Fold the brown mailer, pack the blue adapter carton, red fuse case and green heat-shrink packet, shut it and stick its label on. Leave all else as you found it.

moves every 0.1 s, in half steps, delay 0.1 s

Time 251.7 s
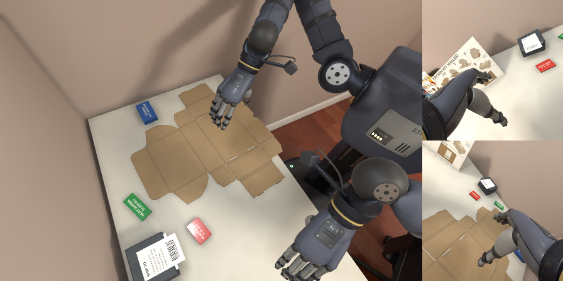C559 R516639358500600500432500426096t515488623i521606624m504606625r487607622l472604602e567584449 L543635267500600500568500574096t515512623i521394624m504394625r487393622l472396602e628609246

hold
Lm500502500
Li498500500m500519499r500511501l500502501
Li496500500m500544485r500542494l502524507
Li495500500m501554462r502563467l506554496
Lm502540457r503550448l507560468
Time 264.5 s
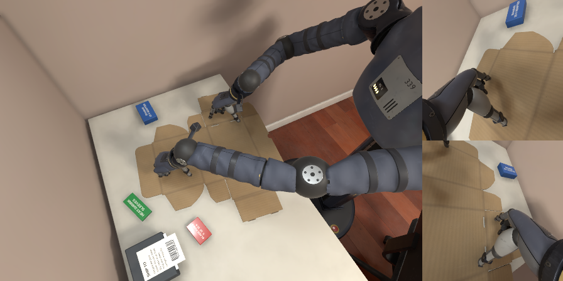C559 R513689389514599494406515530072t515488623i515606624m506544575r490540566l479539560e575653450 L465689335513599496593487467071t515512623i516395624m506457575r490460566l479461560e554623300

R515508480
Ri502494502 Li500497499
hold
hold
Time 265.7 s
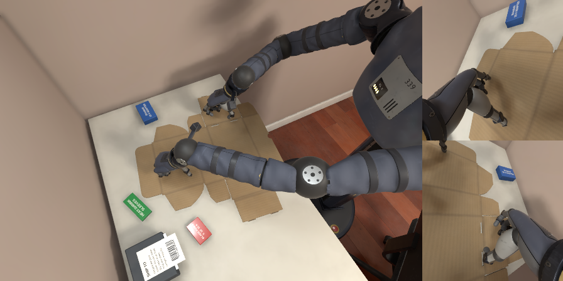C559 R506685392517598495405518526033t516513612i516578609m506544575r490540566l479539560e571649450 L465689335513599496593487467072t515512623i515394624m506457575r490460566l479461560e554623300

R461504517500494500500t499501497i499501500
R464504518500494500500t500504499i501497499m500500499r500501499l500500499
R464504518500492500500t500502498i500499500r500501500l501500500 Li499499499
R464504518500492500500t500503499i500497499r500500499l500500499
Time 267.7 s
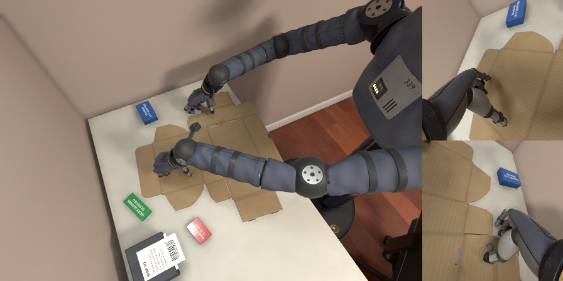C559 R489694400518598497403519515029t516517607i516577607m506544575r490540567l479539559e568647448 L465689335513599496593487467071t515512623i516395624m506457575r490460566l479461560e554623300

R508504487500504500500
R513504489499506498500 Li500496498
R520504485499508498500 Li500495498
R523504482499512498500 Li500495497
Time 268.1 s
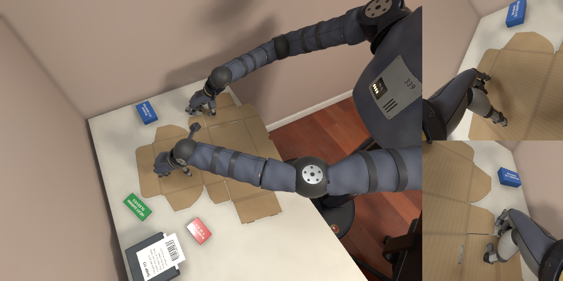C559 R491694398518598496404518519029t516517607i516578607m506544575r490540567l479539559e568649447 L465689335513599496593487467072t515512623i515394624m506457575r490460566l479461560e554623300

R525504479499512498500
R525504479499512498500i500498501 Li501496498
R526504477502512499500 Li501496498
R524504477502512499500e501506491
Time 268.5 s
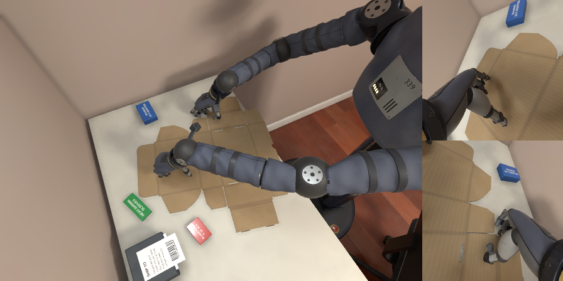C559 R497694394517598495406518528029t516517607i516578608m506544575r490540567l479539559e570651445 L465689335513599495593486467072t515512623i514393623m506457575r490460566l479461560e554623300

R524504477499512498500 Li501495498
R522504478499512498500
R518504479499510498500 Li502496498
R514504485499508498500 Li502497498
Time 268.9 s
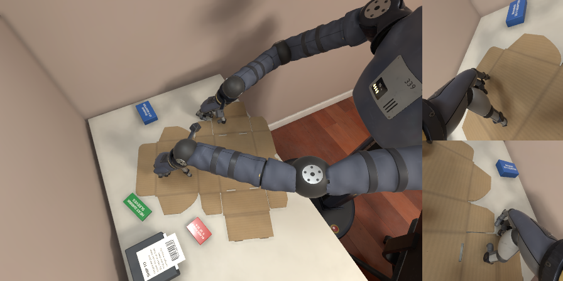C559 R501694389516598493409518537029t516517607i516577608m506544575r490540567l479539559e570653443 L465689335513599495593486467073t515512623i514391622m506457575r490460566l479461560e554623300

R508504491i500499500
hold
Li502497498
Ri500499500 Li502497499
R499502498
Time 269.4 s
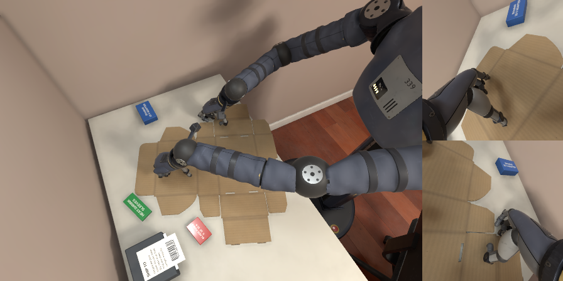C559 R502694388517598492409518538029t516517607i516577608m506544575r490540567l479539559e570653443 L465689335513599495594486467073t515512623i515392623m506457575r490460566l479461560e554623300

R492488503 L504510501500500500500i502498499
R481472506499498498500 L504514501501500504500
R464466506 L504518501502500506500i502499499
R446472501i500501500 L506520500502500506500e505510471
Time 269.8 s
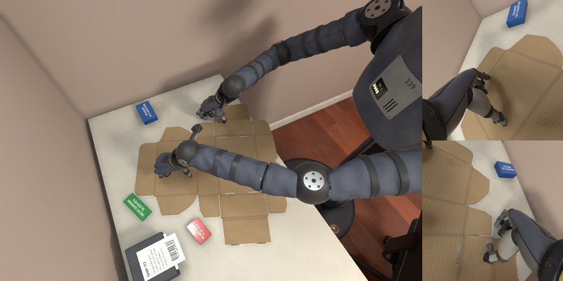C559 R499689389517598492409519538028t516517607i516576608m506544575r490540567l479539559e567651442 L465690335508600497594492467073t515512623i515392623m506457575r490460566l479461560e554625295

R426482493 L506522500504500505500e506508473
R411490487 L506522498503500503500
R405496485 L506524498501500504500
R405500485 L506526500501500504500
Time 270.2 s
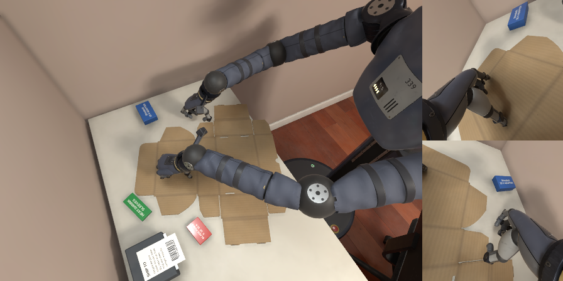C559 R481686387518598492409520537029t516517607i516577608m506544575r490540567l479539559e558644431 L465691335500600500595500467073t515513623i515393623m506457575r490460566l479461560e555626289

R413504487
R427510488
R449520494 Lt501497501
R470526497 Lt502497501
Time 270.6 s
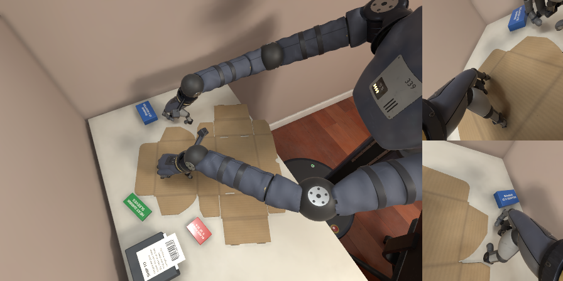C559 R466688385518598492409520537029t516517607i516577608m506544575r490540567l479539559e551636418 L465691335500600500595500467074t514514622i515393623m506457575r490460566l479461560e556627288

R485520499 Li502497498
R494508500501500502500 Lt502497501i502497498
hold
Lt502496501
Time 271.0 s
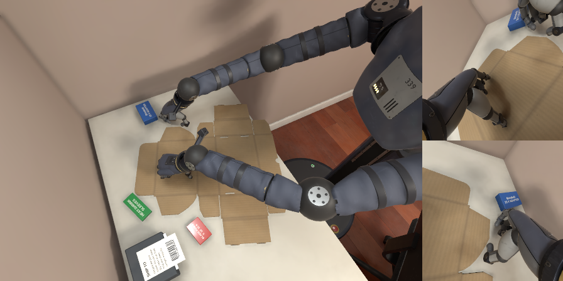C559 R464690384517598492409519537029t516517607i516577608m506544575r490540567l479539559e550636416 L465691335500600500595500467074t514513622i515392623m506457575r490460566l479461560e556626288

R496504499
Lt503496501
R495508497 Lt503496502
R494518496
R496522495
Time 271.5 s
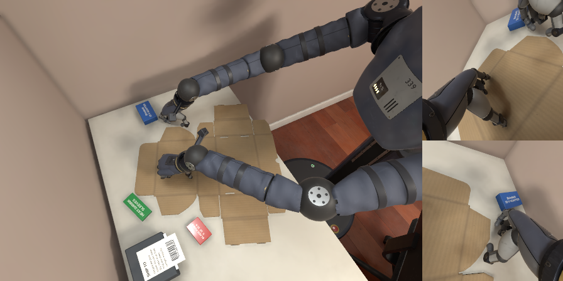C559 R464692384517598493409519537029t516517607i516577608m506544575r490540567l479539559e550636415 L465691335500600500595500467074t515513623i516392623m506457575r490460566l479461560e556626288

R496522495 Lt503496501
R496518495 Lt503495501
R497508491
R497504486 L505526503
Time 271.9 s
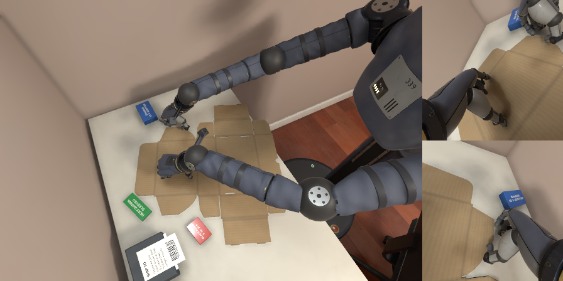C559 R464694383517598493409519538029t516517607i516577607m506544575r490540567l479539559e551636413 L465691335500600500595500467074t515513622i516392623m506457575r490460566l479461560e555626288

R499504484 L503526509
R498502482 L502526512t504495501
R497496484 Li502499499
R494488483i500497500 Lt507495501
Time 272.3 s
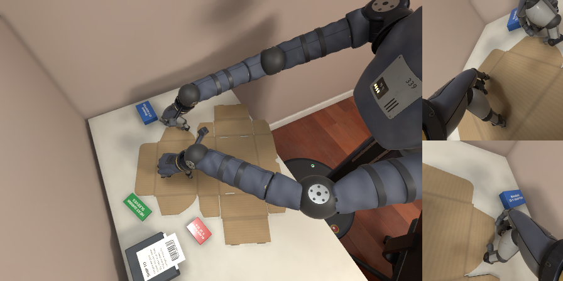C559 R465694382517598493410518539030t516517607i515581608m506544575r490540567l479539559e550636412 L465691336500600499595500467074t512513622i514392622m506457575r490460566l479461560e555627289

R494480481i501496499 Li503499499
R495476478496498499500i501495499 Lt508495501
R498472473489496499500i501494498 Lt509495501i504499499
R498470467483496499500i501493498
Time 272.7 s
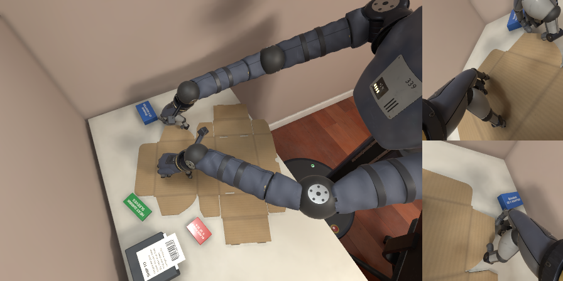C559 R464688381517598490410520539031t516517607i515582609m506544575r490540567l479539559e550635413 L465691335500600499595499467074t512513622i514392622m506457575r490460566l479461560e555626289

R498470463478496499500i501491498e497494511 Lt510495502i505499500
R498478461476494497500
R499490466474494498500i501491499 Lt511495502
R503498470478496497500i501493500 L504524505t511495502
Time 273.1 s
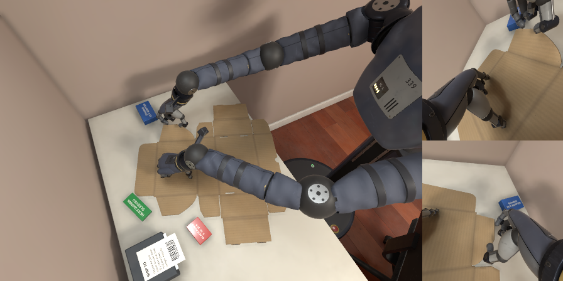C559 R464681377516596477410524535029t516517607i516577605m506544575r490540567l479539559e549634416 L465691335500600499594500467075t512514622i515392623m506457575r490460566l479461560e555626289

R504502473484496495500 L505524503t511495501
R503500495488496496500i500497503 L504526501502500499500t511495501
R500498532491498497500i500500503 L506526498i503499499
R499496547492500496500i499501503 Lt511495501
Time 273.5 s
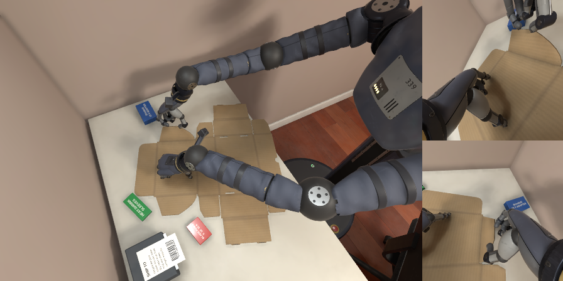C559 R464679376518592466409529531026t516517607i517572607m506544575r490540567l479539559e551636420 L465691334500600500594500467074t516513622i518392623m506457575r490460566l479461560e556627288

R496494531i499504501 L506526504i501500499
Ri499504500
Lt509496501i500500499
R497504499500500500500 Lt508496501i499500499
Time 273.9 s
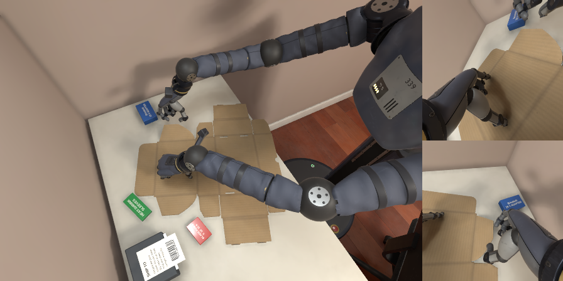C559 R464678379519592465410530530028t516517607i516576608m506544575r490540567l479539559e551636422 L465691334500600499594500466073t517512622i518391623m506457575r490460566l479461560e556626288

Lt507496501i499501500
Lt506496501i499501500
Lt506496501
R495502497 L504526501t505496501i500501500
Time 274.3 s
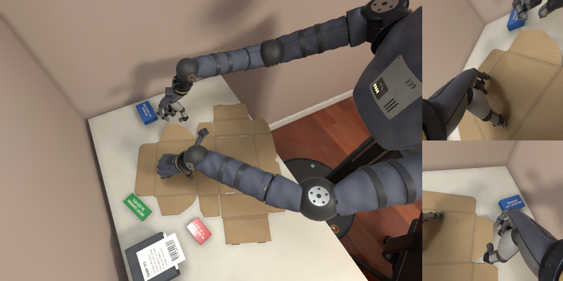C559 R465678380518592464410530530029t516517607i516577608m506544575r490540567l479539559e551636422 L465691335500600499594500466073t515512622i516392623m506457575r490460566l479461560e556626288

R493504498 Lt504496501i500501500
R494506500
hold
Lt504496500i500501500
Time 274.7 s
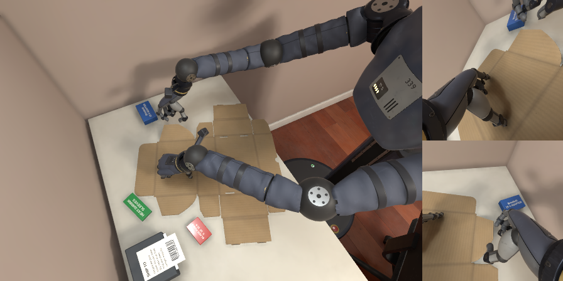C559 R464679380518592464410530531029t516517607i516577608m506544575r490540567l479539559e551636422 L465691335500600499594499467073t515513622i515392622m506457575r490460566l479461560e556627288

hold
hold
R495500523492486501500t499494506i499507508 L502496499t501485504i500509503
R494496544482474502500t500490513i499515517 L508472499501502502500t501485503i500514503
R499496555475474502500t500481516i500522515 L535470499496516508500t499489502i500512502
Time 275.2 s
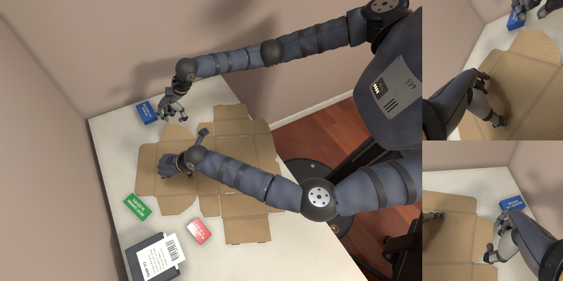C559 R464678381520591463408530526031t516515608i515579610m506544575r490540567l479539559e551636423 L466691335501600500594499467068t516508623i515394624m506457575r490460566l479461560e556626287

R509496547472478503500t501478510i501520506 L570484496493532511500i500507499
R516508530474482504500 L588496492491538511500t499498499e531500408
R515520514477484506500t500493499i500504499 L590500491491540511500i500501497e532496418
R512530511478486503500t499497499 L586500493490540509500t500493499i500499500
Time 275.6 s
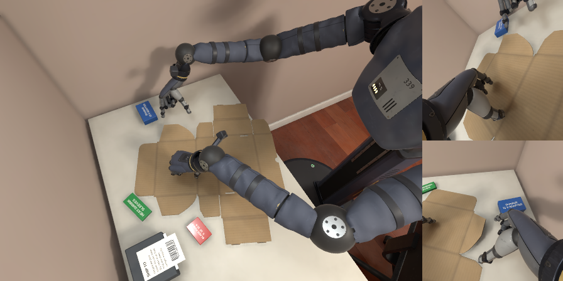C559 R466679390526582449405531501069t516490624i516604624m506544575r490540567l479539559e555640432 L480687334491599494584504445048t515497624i515411626m506457575r490460566l479461560e562626266

R510530511476486504500 L586502493490540508500t501480497i501517500m500500497r500500498l500500498
R514530510477486506500 L587500494490540509500t500497500i500504500m500500499r500500499l500500499
R515528506479486507500 L589500494490540509500t500494501i500511499m500500498r500499498l500500498
R517526494480486509500 L590500491490542509500t501489500i501513498m500500497r500500497l501499497
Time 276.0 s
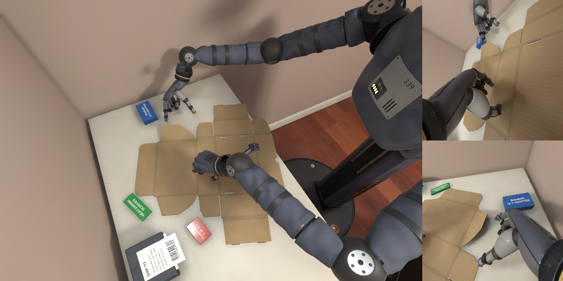C559 R468685392529573438404526486072t515488623i515606624m506544575r490540567l479539559e557643433 L498687332481598491563505423033t515486623i516419626m506457573r490460565l478461559e570625253

R517522482482488508500 L587500490490542509500t501488499i501513498r500500497e532482451
R512514485489494506500 L585502491489540510500t501495499i501504499m500500497r500500497l501499498e530480456
R503502497497498503500 L586500493489540510500t500502500i500496500m500500497r500500497l500500498e530484463
R501500502 L586500493490540509500t500505501i500494501m500500497l500500498e530482465
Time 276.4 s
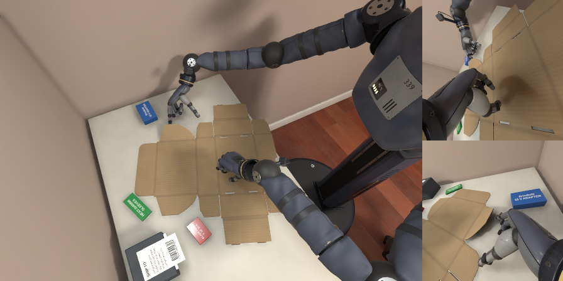C559 R471688389530568433405519477072t515488623i515606624m506544575r490540567l479539559e559646432 L515687330471595491540503408017t516476623i516431624m506457570r490460562l479460556e575622245

L580504493490538509500t499505501m500500497r500500497l500500498
L549528494493524504500i500497500m500500497l500499498
L516548497t500503500i499498500m500500497r500499498l500499498
L501538502m500499498l500499498
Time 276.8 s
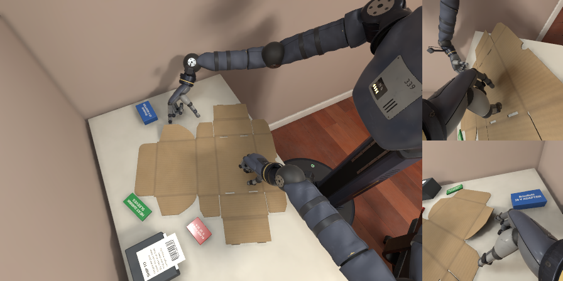C559 R471688390530568433405519476072t515488623i515606624m506544575r490540567l479539559e559645432 L530690329462592493515499401025t515481624i516426624m506457565r490460558l479459553e581622239

L501528496i500496501r499499499
Lt502501500m500499499r499499499
Li501495501
R496504495 Lt502502501i501494501r500499499
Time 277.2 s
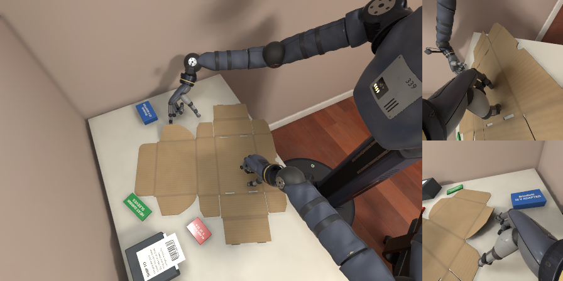C559 R472688390530568433405519477072t515488623i515606624m506544575r490540567l479539559e559645432 L530690329462592494515500401027t513483623i514427624m506455563r490458557l478459551e581622239

R501504470498496501500 Lr500499499
R503506446497492503500
R501508441497494503500 Li501494501r500499499
R500500449499498503500
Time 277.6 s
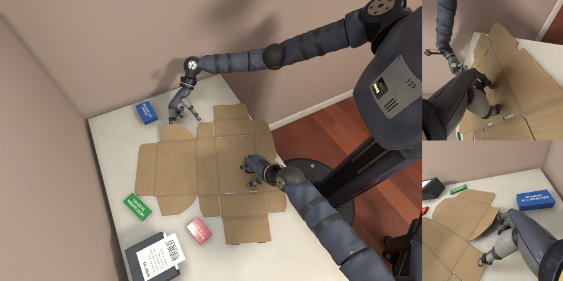C559 R473689382531568433405517473072t515488623i515606624m506544575r490540567l479539559e559647428 L530690329462592493515499401027t513483624i514427623m506455563r490458556l478459551e581622239

R507466470498492507500
R515430495494486515500 Li501494501
R530418507494480521500e524512547
R545422508495476523500i502500500
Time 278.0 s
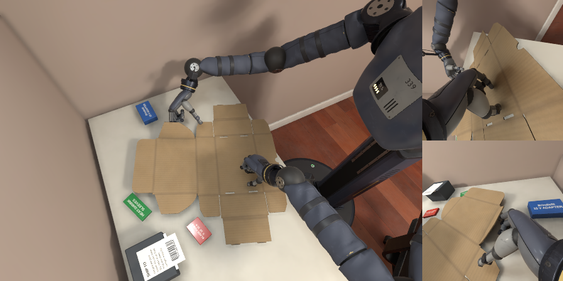C559 R476679378530568434406508466072t515488623i514606623m506544575r490540567l479539559e562650433 L530690329462592493515499401027t513483624i514427623m506455563r490457556l478459551e581622239

R556432509497476524500
R562442509499476523500i503498501
R570452508501474523500i504496502
R575462509502472525500
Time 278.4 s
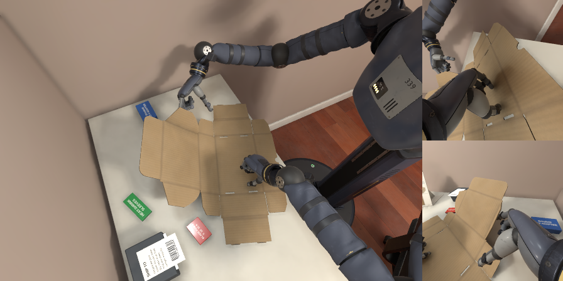C559 R489664381527574438413491451074t515488623i513609622m506544575r490540567l479539559e570654443 L530690329462592493515499401027t513483624i514427623m506455563r490457556l478459551e581622239

R576480506506474523500i504494503
R575498505509474522500
R573508505513474521500i503494502
R571514504515476520500
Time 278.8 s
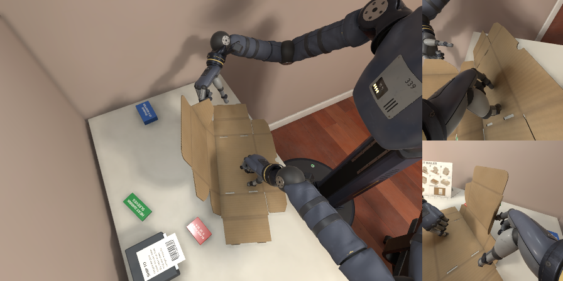C559 R506660384522582447426479436072t515488623i515606624m506544575r490540567l479539559e580657451 L530690329462592493515499401027t513483624i514427623m506455563r490457556l478459551e581622239

R562522503519478519500i503497501 Lt502503500i501493501
R544524500520480515500
R506510498504494501500i502500500
R467492496487508487500
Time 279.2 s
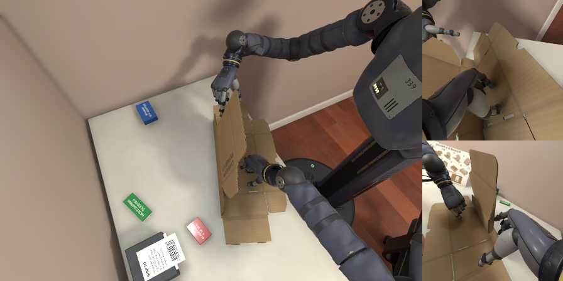C559 R517663385517590461439479424070t515488623i517602625m506544575r490540567l479539559e586658456 L530690329462592493515499401027t513483623i514427623m506455563r490457556l478459551e581622239

R441486492484514482500i501500500 Lt502504501
R432490491485518480500i501499500
R429494490486520477500i500498501
R425500491489520478500i500497501
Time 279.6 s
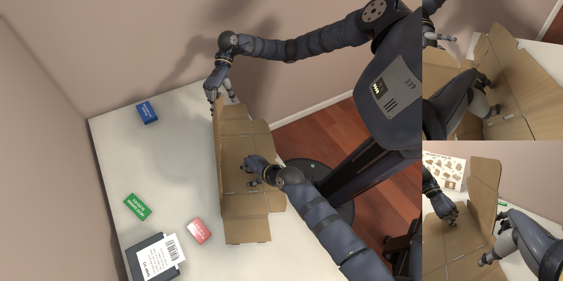C559 R506660383524582448427480435070t515488623i517602624m506544575r490540567l479539559e578656449 L530690329462592493515499401027t513483623i514427623m506455563r490457556l478459551e581622239

R423514490492520477500i500496501
R422528488494522477500
R422536488497524478500i499497501
R427538490498522480500
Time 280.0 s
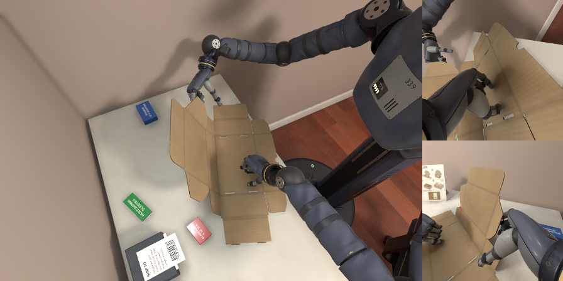C559 R491663380529574439416490447068t515488623i517598626m506544575r490540567l479539559e568653441 L530690329462592493515499401027t513483623i514427623m506455563r490457556l478459551e581622239

R454526494498514488500i499503499
R480510498501506496500i499507498
Ri500508498
Ri500505499
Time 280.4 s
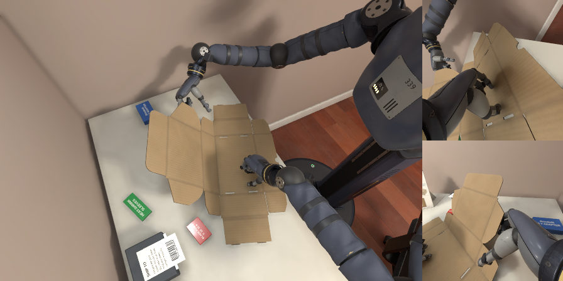C559 R483667379530571436411496454070t515488623i515603625m506544575r490540567l479539559e565651438 L530690329462592493515499401027t513483623i514427623m506455563r490457556l478459551e581622239

hold
hold
R494504500
hold
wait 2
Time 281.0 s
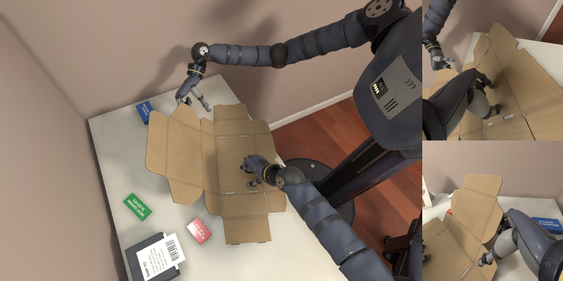C559 R483667379529571436411496455071t515488623i515604624m506544575r490540567l479539559e565651437 L530690329462592493515499401027t513483623i514427623m506455563r490457556l478459551e581622239

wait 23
R494510502 L497498492501494489500t501504500i501492501r500500501l500500501
R494518502 L496474482502488480500t500506501i501490502m500500503r500501502
R496520501499498503500 L492472450504486480500t501509501i500490502m500500506r500501504l501501503
R499518503 L494484413506486479500t501510501i500491501m500503508r500502507l500502504
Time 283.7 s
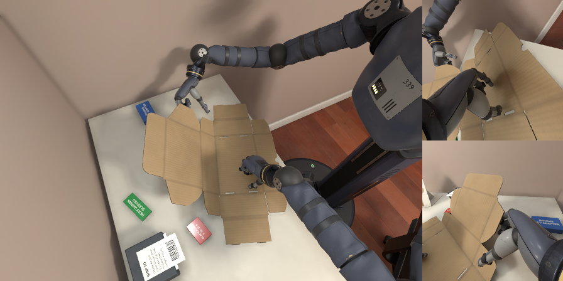C559 R482670380529571436411495454071t515488623i515604624m506544575r490540567l479539559e565652437 L530687324473596492522498402039t514490624i515416625m506456566r490458558l478459552e583617236

R501516502 L499494395507486477500i500493500m500501508r500501505l500501504
R500516500 L496498392505488477500r500500502
R499520503501498502500 L493502395506488479500r500500502l500500502
R497520503 L493504401505490484500
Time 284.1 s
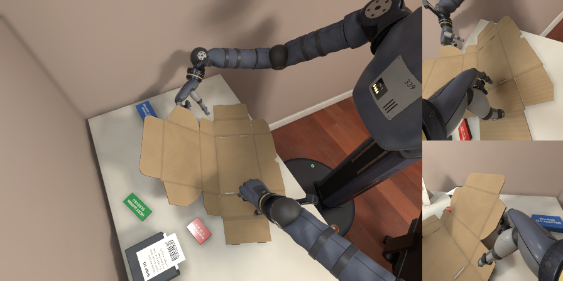C559 R482674380529571436412494453071t515488623i515604624m506544575r490540567l479539559e566652436 L530686301489599495532499405049t515497625i515409625m506457574r490459563l478460556e594612228

R497520503 L496512419504492486500r500500502l500500502
R500518500 L500520443504494488500r500500502l501500502e515500493
R504516492501498502500 L499530471502496493500
R507516483498496501500 L499534492r500501501
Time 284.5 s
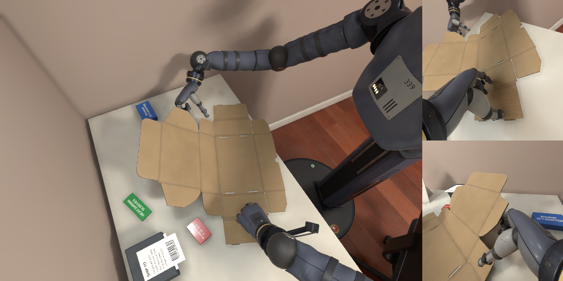C559 R482678380529571436412494453071t515488623i515604624m506544575r490540567l479539559e566653435 L529690288497600498536499407049t515497625i515409625m506457574r490459566l479460559e598612226

R510514478498496501500 L502528499l500501501
R506514475
R505516471500498500500i500502499
R505516471497496499500
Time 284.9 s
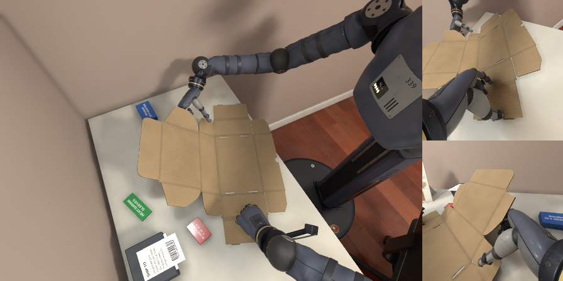C559 R484680375530571436413493451071t515488623i515604624m506544575r490540567l479539559e567654433 L529690288496600499536500407049t514498624i515411625m506457574r490460566l478461560e598613226

R506516473 Lt501499500i500498501
R510512478501496502500i500503499 Li500497501
R532488489503490514500i500503499
R554464503504482526500 Lt502499500
